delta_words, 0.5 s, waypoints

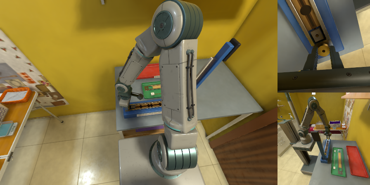R -73 668 377, 0 100 0, -19 0 -98, 25. Base. Head -8 54. Camera 760, 0 81 59, 100 0 0

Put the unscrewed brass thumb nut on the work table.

R up 3 ccw 48 close 14 B500500500
